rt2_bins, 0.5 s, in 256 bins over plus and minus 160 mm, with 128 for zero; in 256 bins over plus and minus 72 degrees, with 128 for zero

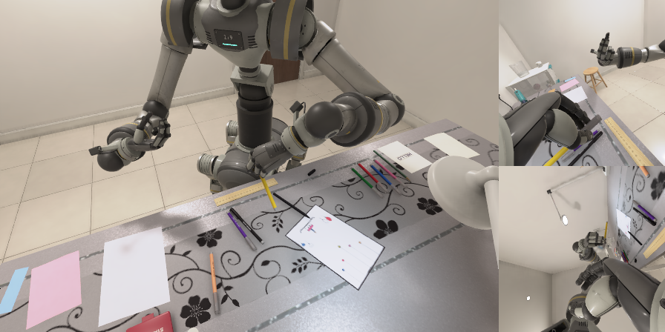R 547 -73 257, -47 29 83, 8 96 -29, 26, tips 13 20 104, 20 59 105, 5 59 105, -8 33 56, -18 33 50. L 542 203 173, -21 -30 -93, -69 71 -8, 7, tips 12 -28 105, 20 -48 106, 5 -47 106, -9 -35 51, -18 -34 47. Camera 981 363 605, -68 -28 -67, -37 93 -2

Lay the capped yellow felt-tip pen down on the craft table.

0 128 128 128 128 128 128 170 128 128 128 128 128 128 128 128 128 128 128 128 128 128 128 130 132 54 156 114 140 255 128 128 128 128 128 128 128 128 128 128 128 128 128 128 128
